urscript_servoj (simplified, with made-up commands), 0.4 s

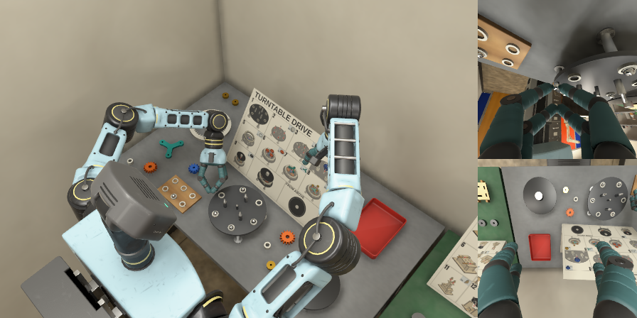R joints 124 16 -112 58 -57 98 128, 554 -118 379, 0 0 -100, 0 100 0, 112, tips 19 -66 131, 19 66 131, -19 66 131, -19 -66 131. L joints 88 46 -113 74 134 -88 146, 424 220 98, -54 -42 -73, 62 -79 0, 10, tips 18 11 131, 19 -15 130, -19 -7 131, -19 6 130. Torso joints 672. Base. Camera -69 -455 1310, 42 45 -79, 70 -71 -4
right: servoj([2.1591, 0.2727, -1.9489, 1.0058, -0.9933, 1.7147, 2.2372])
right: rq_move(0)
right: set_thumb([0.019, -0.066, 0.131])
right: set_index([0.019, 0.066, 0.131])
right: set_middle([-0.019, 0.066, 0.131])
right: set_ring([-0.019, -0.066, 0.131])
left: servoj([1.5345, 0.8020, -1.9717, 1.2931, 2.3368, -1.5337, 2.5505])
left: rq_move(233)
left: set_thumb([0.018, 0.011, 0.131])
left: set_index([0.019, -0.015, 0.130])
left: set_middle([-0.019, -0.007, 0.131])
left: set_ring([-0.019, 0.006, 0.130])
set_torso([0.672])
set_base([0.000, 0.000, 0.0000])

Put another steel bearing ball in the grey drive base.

left: servoj([1.5164, 0.6558, -1.9484, 1.1915, 2.3232, -1.5988, 2.4989])
left: rq_move(255)
left: set_thumb([0.018, 0.008, 0.130])
left: set_index([0.021, -0.011, 0.129])
left: set_middle([-0.019, -0.004, 0.129])
left: set_ring([-0.019, 0.002, 0.129])
set_base([0.000, 0.000, 0.0001])
